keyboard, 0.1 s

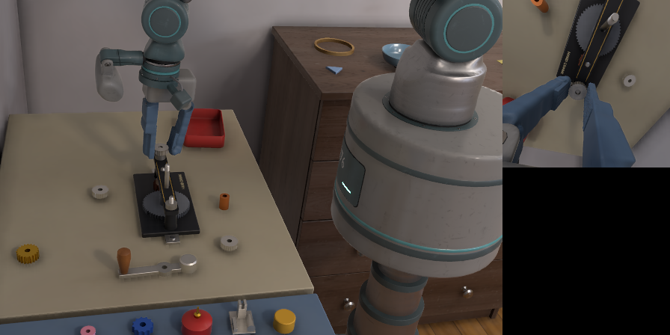R -121 583 982, -6 100 -2, -94 -7 -34, 27. Base. Camera 652, 5 52 85, 100 -10 0

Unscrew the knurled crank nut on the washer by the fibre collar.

> d3 s2 q12 x12
